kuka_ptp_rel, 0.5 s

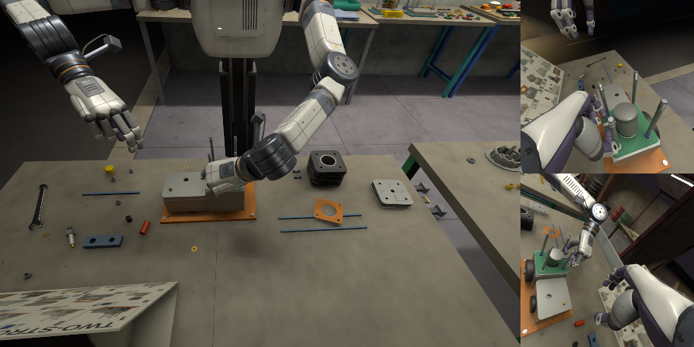R joints 81 72 -83 111 94 -42 -10, 543 -256 272, 13 12 -99, 70 69 17, 52, tips 15 13 125, 24 80 126, 6 80 125, -10 40 66, -21 40 60. L joints 67 6 -73 47 108 -79 -47, 547 -55 138, -45 -1 -89, -3 100 0, 14, tips 16 -25 106, 18 -65 107, 7 -44 74, -10 -41 63, -21 -39 57. Torso joints 730. Base. Camera 992 -19 626, -69 10 -72, 9 99 5

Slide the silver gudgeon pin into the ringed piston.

R: PTP_REL {A1 -0.02, A2 -0.11, A3 -0.01, A4 -0.17, A5 0.05, A6 -0.01, A7 -0.08}
L: PTP_REL {A1 1.15, A2 -3.65, A3 1.48, A4 -9.97, A5 0.97, A6 -2.74, A7 -5.56}
L: GRIP(40.8)
L: SET_thumb({thumb_x -3.7, thumb_y 17.9, thumb_z 7.7})
L: SET_index({index_x -3.0, index_y -16.2, index_z 5.0})
L: SET_ring({ring_x 0.1, ring_y 1.1, ring_z 2.7})
L: SET_little({little_x -0.2, little_y -1.0, little_z 1.2})
